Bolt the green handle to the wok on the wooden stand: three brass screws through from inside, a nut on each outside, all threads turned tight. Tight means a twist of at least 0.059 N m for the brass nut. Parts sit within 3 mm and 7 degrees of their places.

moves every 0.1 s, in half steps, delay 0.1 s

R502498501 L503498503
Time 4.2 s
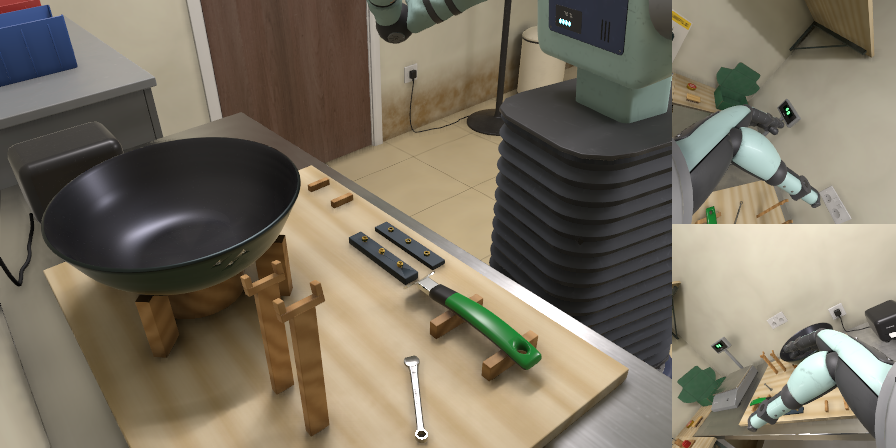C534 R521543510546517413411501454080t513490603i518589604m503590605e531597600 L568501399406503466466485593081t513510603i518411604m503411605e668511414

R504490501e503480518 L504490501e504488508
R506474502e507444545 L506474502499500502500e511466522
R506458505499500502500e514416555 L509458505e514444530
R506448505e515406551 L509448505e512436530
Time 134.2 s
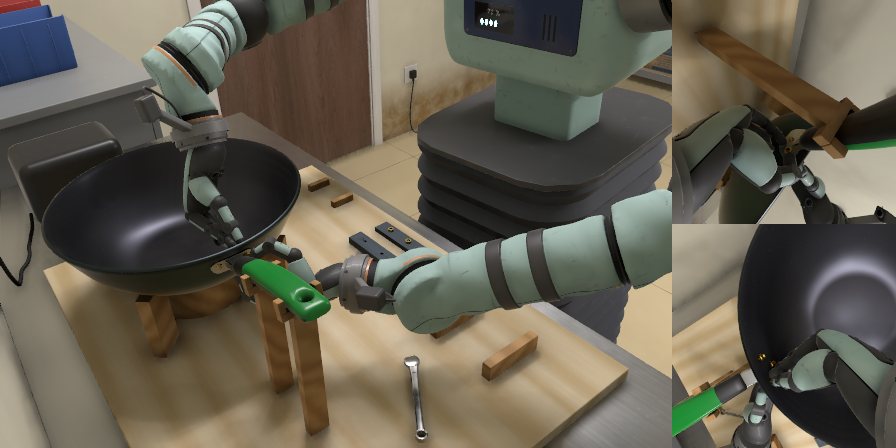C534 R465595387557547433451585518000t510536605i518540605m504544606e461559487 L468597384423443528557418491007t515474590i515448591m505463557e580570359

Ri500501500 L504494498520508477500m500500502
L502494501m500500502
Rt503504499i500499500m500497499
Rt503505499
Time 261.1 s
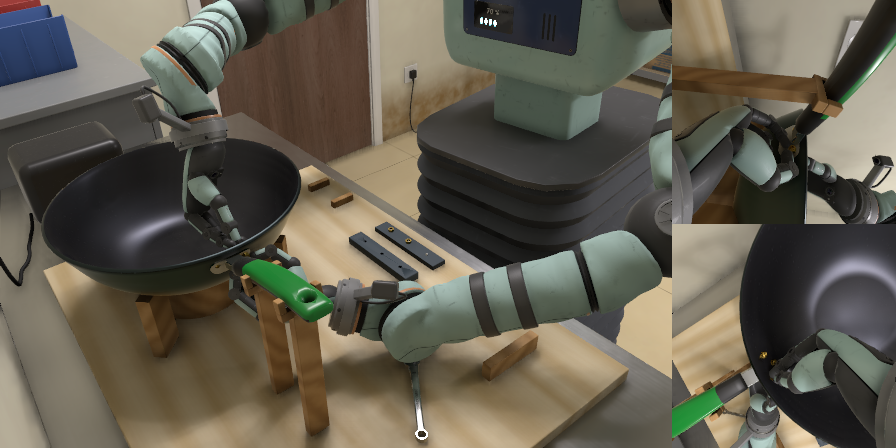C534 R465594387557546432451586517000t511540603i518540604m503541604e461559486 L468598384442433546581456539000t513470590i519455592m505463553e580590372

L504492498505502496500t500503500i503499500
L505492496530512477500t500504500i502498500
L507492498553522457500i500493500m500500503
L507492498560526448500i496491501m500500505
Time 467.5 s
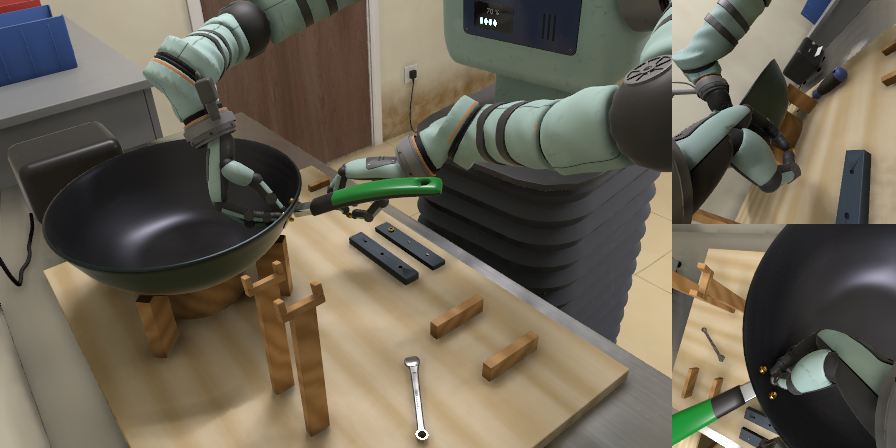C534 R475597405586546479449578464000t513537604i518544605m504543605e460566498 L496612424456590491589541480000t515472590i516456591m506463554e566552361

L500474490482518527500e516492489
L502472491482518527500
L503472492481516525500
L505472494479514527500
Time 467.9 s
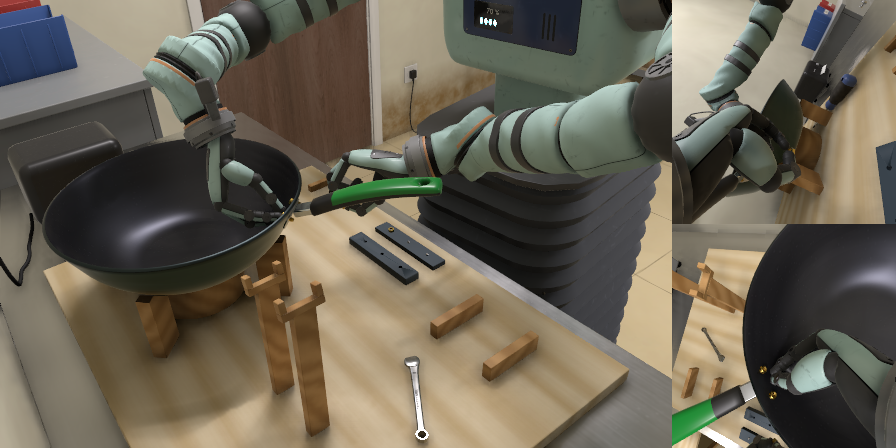C534 R475597405586546479449578464000t513537604i518544605m504543605e460566498 L494606422438578488575554462000t515472590i516456591m506463554e569550359

L506470495481512528500
L507470498483510529500e511502496
L507470500483510529500
L507468500483508529500
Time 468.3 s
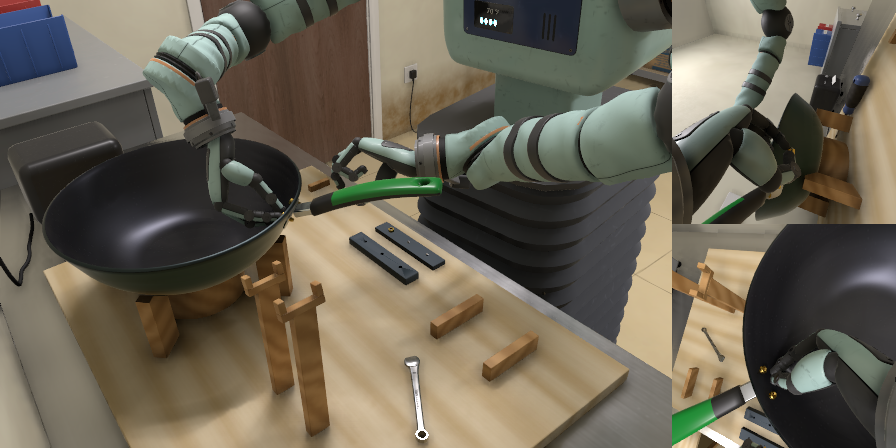C534 R475597405586547479449578464000t513537604i518544605m504543605e460566498 L494599420420558484556562445000t515472590i516456591m506463554e573550357

L509468502483506532500
L508466503484506533500e503510500
L509468504486504532500e499508502
L510468507484504533500e499510502
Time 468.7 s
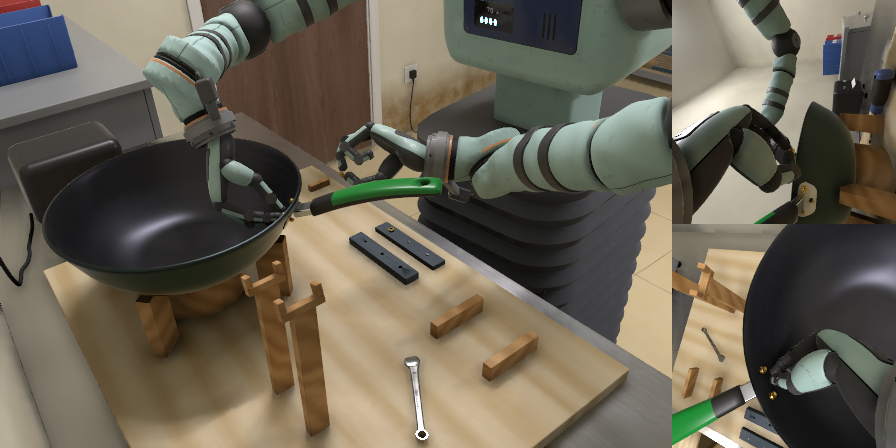C534 R475597405586547479449578464000t513537604i518544605m504543605e460566498 L495592421409538482540565435000t515472590i516456591m506463554e574552357

L510472507486504532500
L506482505493502520500
hold
hold
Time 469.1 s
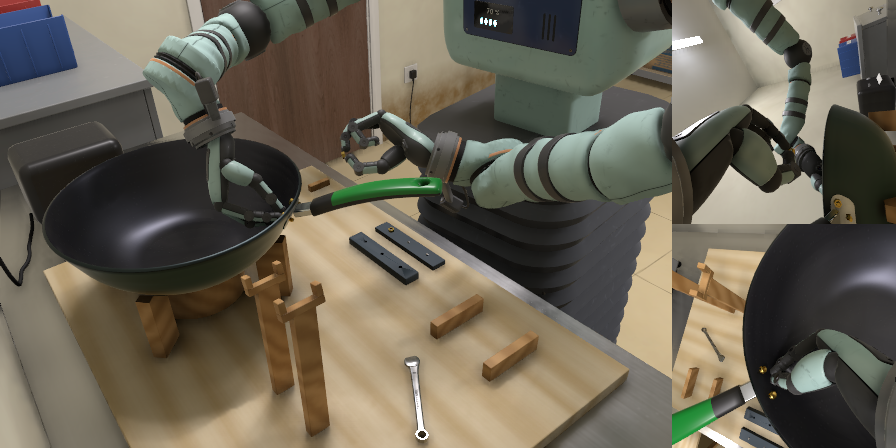C534 R475597405586546479449578464000t513537604i518544605m504543605e460566498 L496586422403517482525565429000t515472590i516456591m506463554e574554357

L503498500
L504496501499500502500
L508488503493502515500
L511480509488504526500
L514478511484506531500
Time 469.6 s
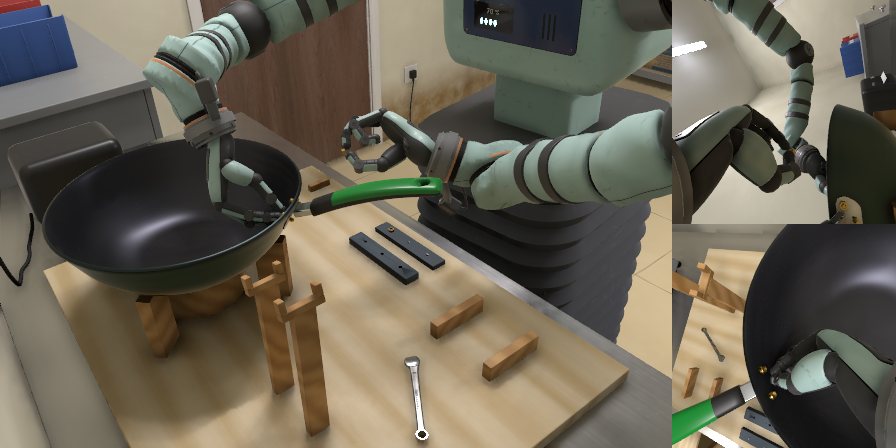C534 R475597405586546479449578464000t513537604i518544605m504543605e460566498 L497585422402511482521565427000t515472590i516456591m506463554e574555357

L515480514483506532500e490506507
L516486515483508532500e486504509
L518492516483510529500e487502507
L518498516479510527500t501495498i501504499e487500507
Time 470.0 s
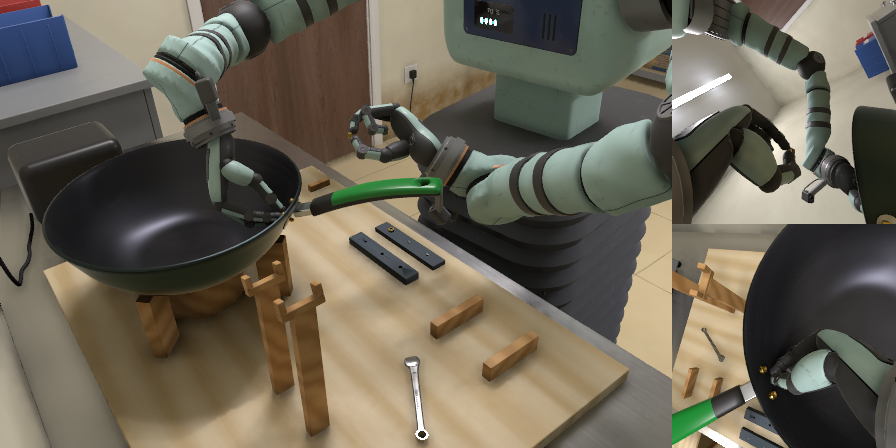C534 R475597405586547479449578464000t513537604i518544605m504543605e460566498 L499581425402486487503558419000t515472590i516456591m506463554e572556358

L518504516478512526500e484496508
L517508513476514522500
L517514513473514519500
L516520509471514518500
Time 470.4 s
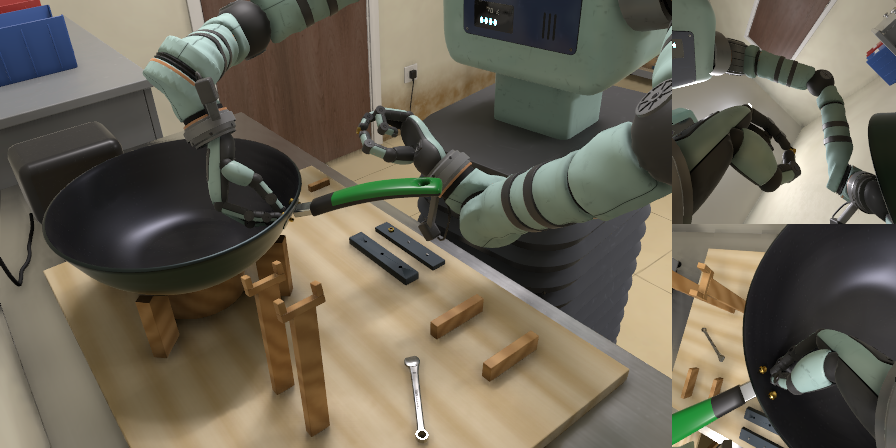C534 R475597405586546479449578464000t513537604i518544605m504543605e460566498 L503582429406466500485542411000t515472590i516456592m506463554e569555360

L514524505471514515500t500495498i500505496
L513526500470514513500
L511530496470512510500
L507532488468512508500
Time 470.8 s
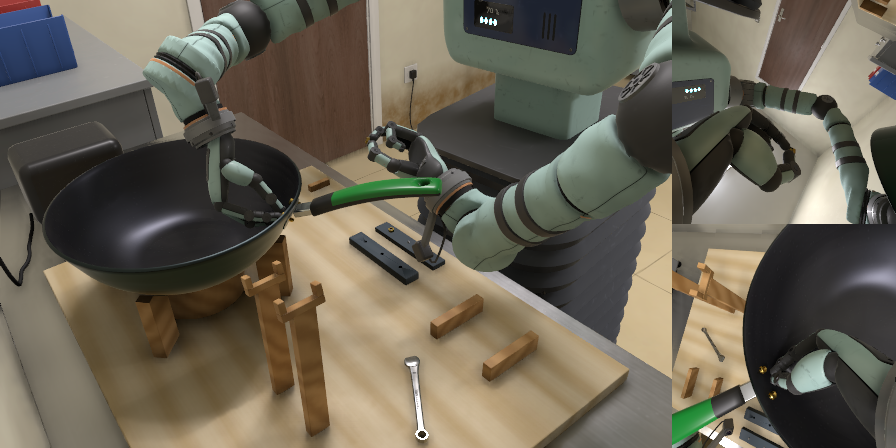C534 R475597405586546479449578464000t513537604i518544605m504543605e460566498 L506587431412457519471519406000t515472590i516456592m506463554e566552361

L503532482467512507500
L498532473465508506500
L492534464464504508500e500486497
L484532455467500510500e516500489
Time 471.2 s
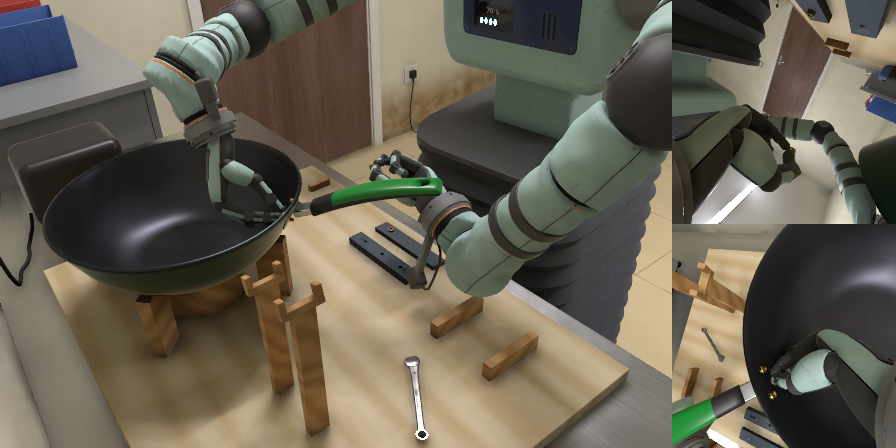C534 R475597405586546479449578464000t513537604i518544605m504543605e460566498 L506596426417460538463489408000t515472590i516456592m506463554e564547362

L471526445470496513500e513506493
L459518441479488514500e506514499
L451510442491480518500e503528502
L452500448501474521500
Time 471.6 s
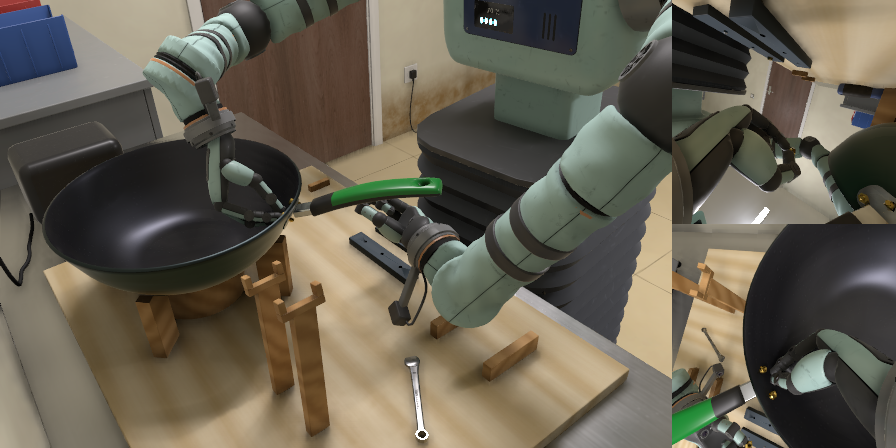C534 R475597405586547479449578464000t513537604i518544605m504543605e460566498 L498602414419459541470468410000t515472590i516456592m506463554e566550361

L457494457508474519500
L467492470509480514500
L473496482507484510500
L482498494
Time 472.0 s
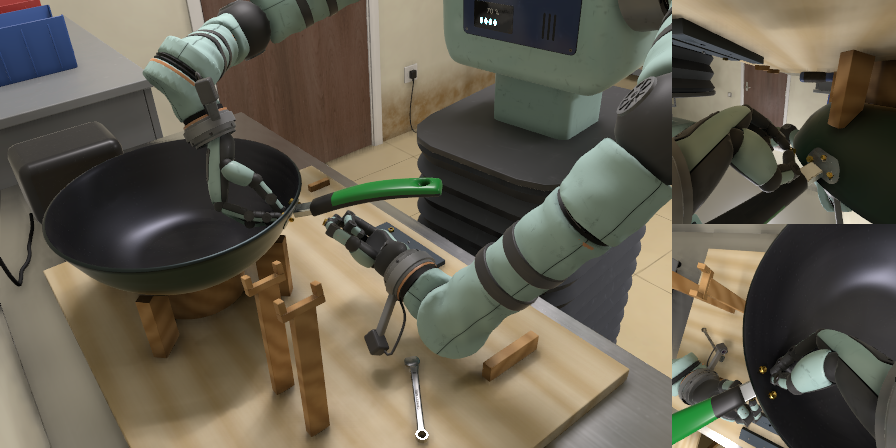C534 R475597405586547479449578464000t513537604i518544605m504543605e460566498 L490601406419448528487469406000t515472590i516456592m506463554e567556362

L492498501
L498496503
L502496501
L504496501502500501500
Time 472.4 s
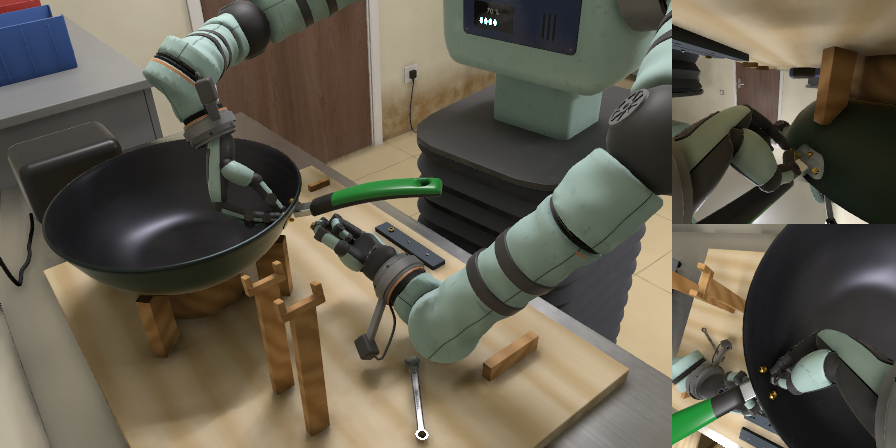C534 R475597405586546479449578464000t513537604i518544605m504543605e460566498 L486601405420446524492470405000t515472590i516456592m506463554e566559363

hold
hold
L494496501
L487496500
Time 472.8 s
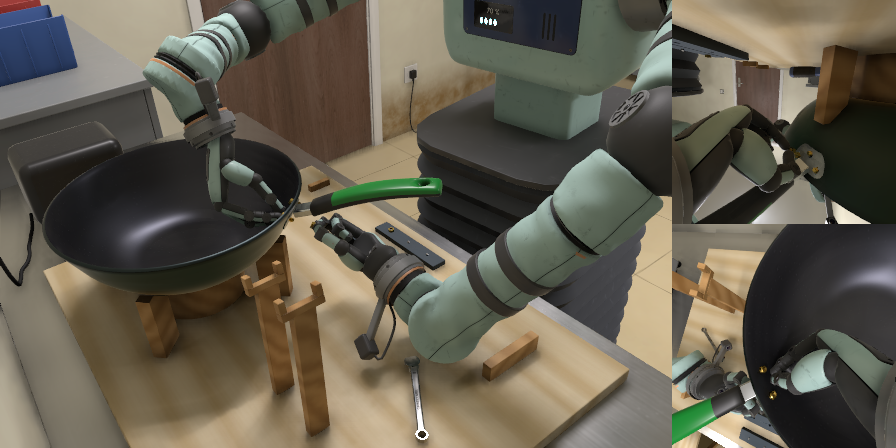C534 R475597405586546479449578464000t513537604i518544605m504543605e460566498 L487601405420445524492471405000t515472590i516456592m506463554e566559363

L484494498500498500500
L486494499
L492494501
R504498501503500500500 L496494502
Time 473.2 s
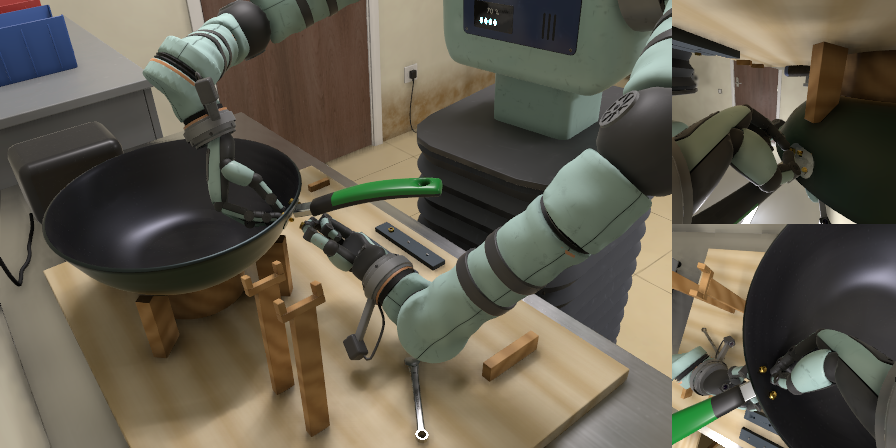C534 R475597405586546479449578464000t513537604i518544605m504543605e460566498 L483601404420445523493471405000t515472590i516456592m506463554e564560364

R504498501508504499500 L499494502
R506498499511508499500
R504498501512508497500 L502496501
R504498501515508497500 L500496503
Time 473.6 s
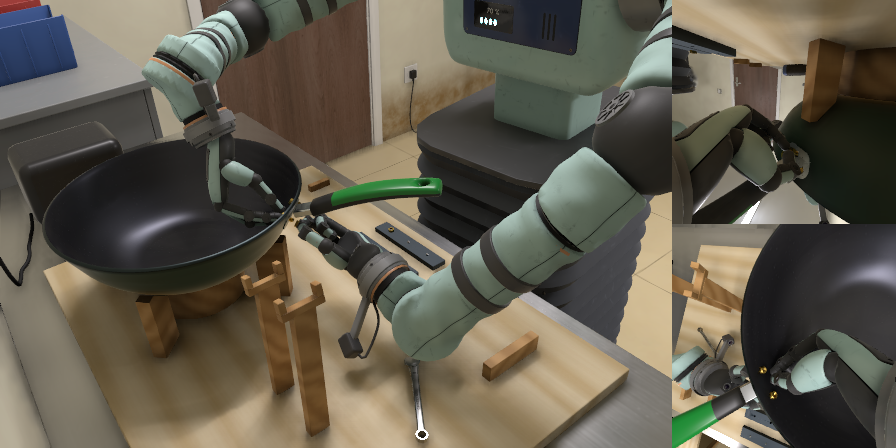C534 R475597405586547478449581470000t513537604i518544605m504543605e459564496 L482600405420445523493471405000t515472590i516456592m506463554e564559365

R506498499515508497500
R506498499515508497500 L502494501
R506498499515508497500 L502494501
R504498501514508498500 L502496501
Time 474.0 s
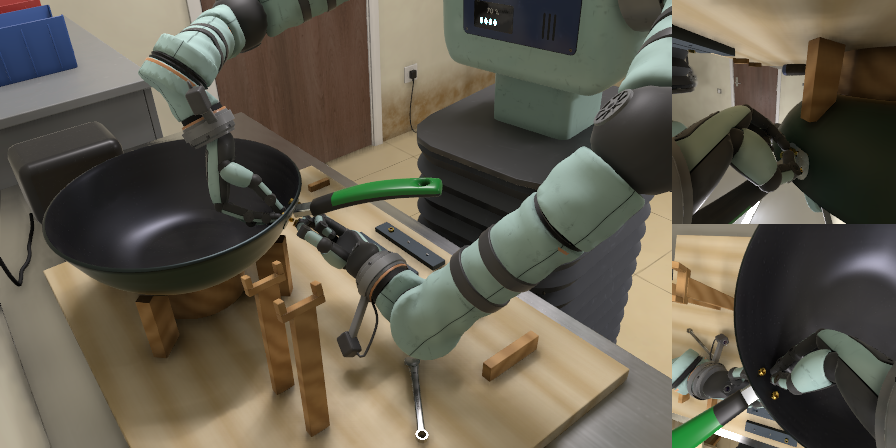C534 R475597405586546479450585483000t512537604i518544605m504543605e459561493 L481600405420445523493471405000t515469589i516459590m506463554e564559365

R504498501514506498500 L502496501i500502499
R506498499515506497500 L502496501
R506498499515508497500 L502496501490496503500
R504498501515508497500 L502498501479490504500t500498500
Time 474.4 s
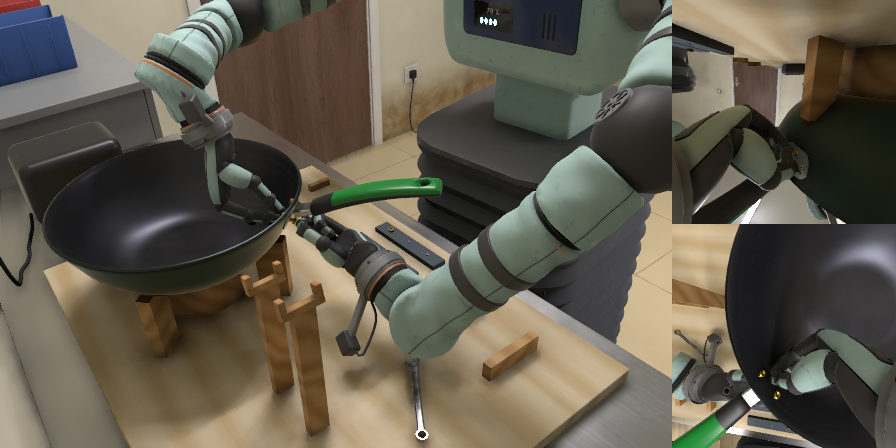C534 R475597405586547479451587494000t512537604i518544605m504543605e459558491 L481600405420445523493471405000t515468589i516459590m506463554e563559365

R504498501515508497500 L502498501476488505500
R506498499512508497500 L503498502478488506500t500499500i500501500
L504498501486492505500m500500501
R504498501503502500500 L506498499m500500502
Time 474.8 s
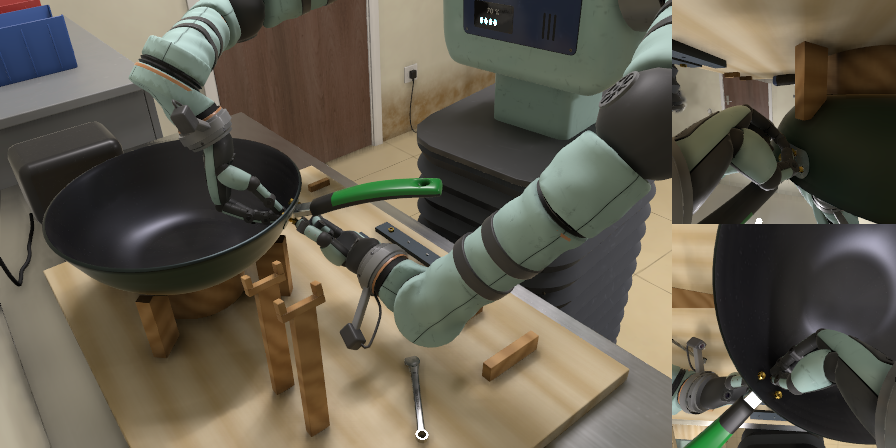C534 R475597405586546479454589506000t512537604i518544605m504543605e460556488 L481600405420446525502456410000t515468590i516459590m506463554e564555363

R504498501502500501500
hold
R502496501500500500500 Lm500500501
hold
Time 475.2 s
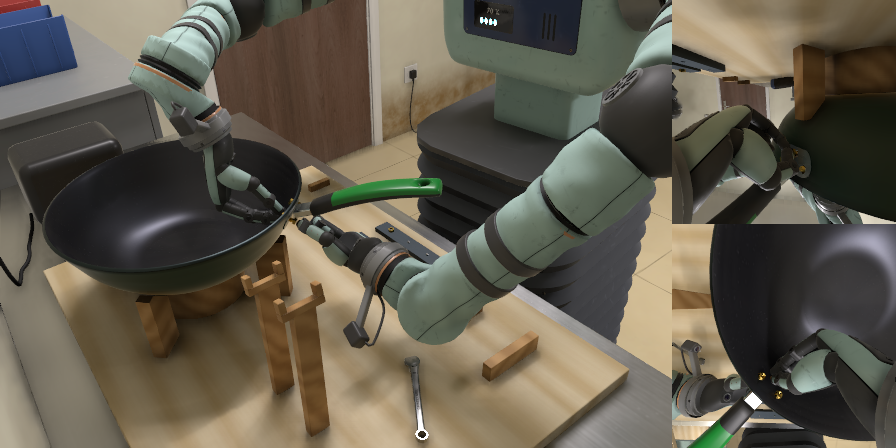C534 R475597405586547479454588508000t512537604i518544605m504543605e460555487 L481600405420446525503454411000t515468590i516459591m506463556e564554363

R504498501
hold
hold
R506500499
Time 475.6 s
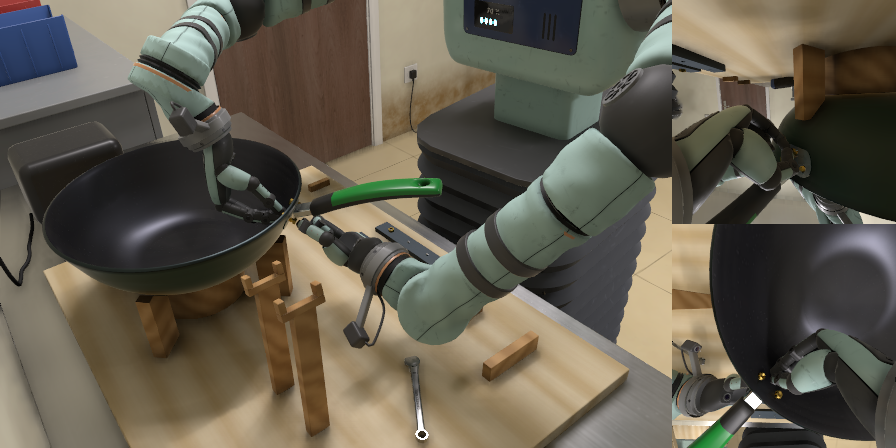C534 R475597405586547479454588508000t512537604i518544605m504543605e460555487 L481600405420446525503454411000t515468590i516459591m506463557e564554363

Lt500501500i500499500m500500502
R507500500 Lt500503501i499493501m500501503
Lt500506501i499489501m500500504
L501496498500494490500i499490501m500500504
L501494496503490480500m500500502
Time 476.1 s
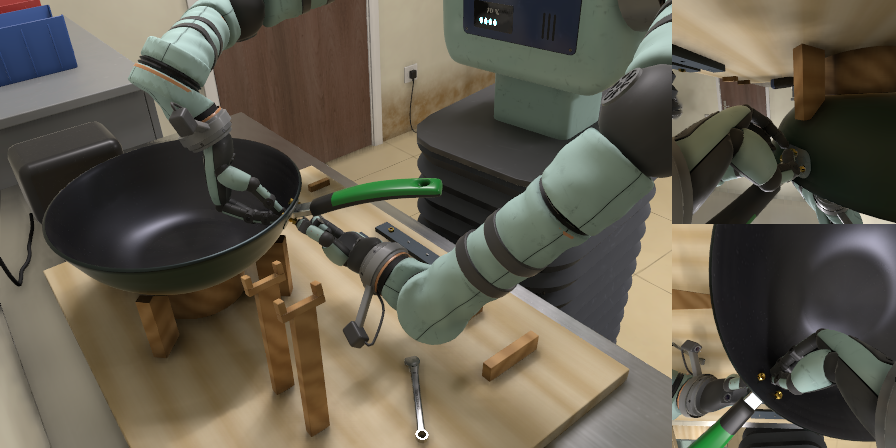C534 R475597405586546479454588508000t512537604i518544605m504543605e460555487 L481600405419447524503454411003t515472590i515451592m506463560e564554363

L502494497511498479500m500500502
L504496498522510481500
L503496500528514486500
L503496500530514487500
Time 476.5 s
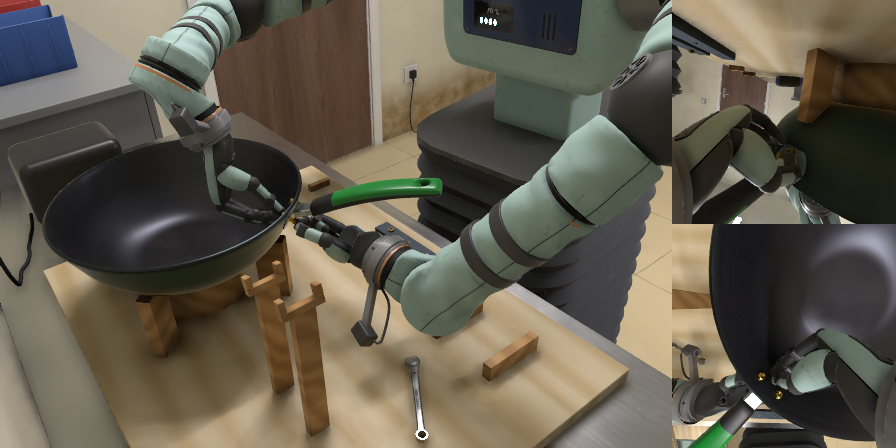C534 R475597405586547479454588508000t512537604i518544605m504543605e460555487 L481600404412458520494468406007t515474591i515447592m506463562e565552362

L503496500530516487500
L503496500530516487500
L503496500531516486500
L503496500529516485500
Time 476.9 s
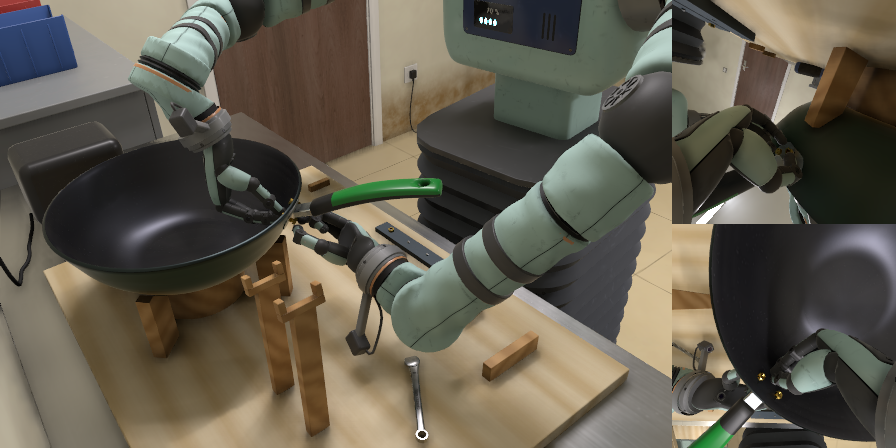C534 R475597405586546479454588508000t512537604i518544605m504543605e460555487 L481600404410462522481488402007t515474591i515447592m506463562e564556363

L504496501528514486500
L503496500529514489500
L503496500518508493500
hold
